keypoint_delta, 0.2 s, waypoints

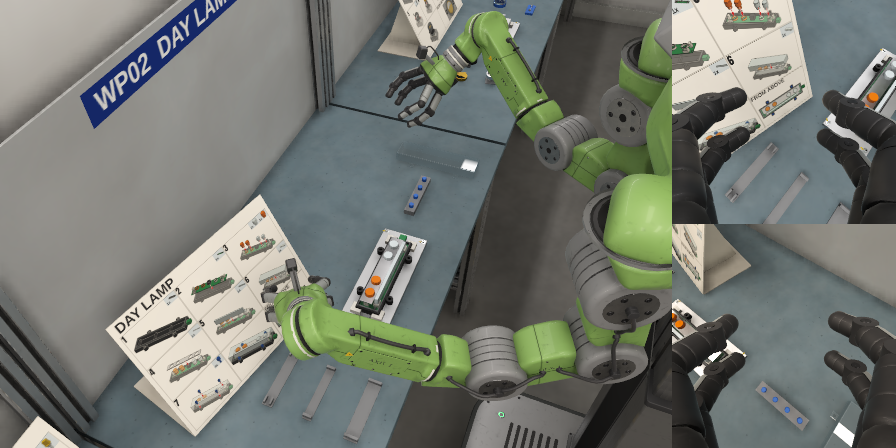R 113 866 1167, -74 64 -19, -26 0 97, 71, tips 18 -44 147, 18 43 147, -18 44 147, -18 -43 147. L -124 932 680, -20 65 74, 97 0 26, 60, tips 18 38 147, 18 -38 147, -18 -38 146, -18 38 146. Base. Camera 1172, -4 74 68, 100 5 0

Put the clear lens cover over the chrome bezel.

R511517507494500503502500514t500500500i500500500m500500500r500500500 L500499500505501501496501499t500500500i500500500m500500500r500500500 B500500500
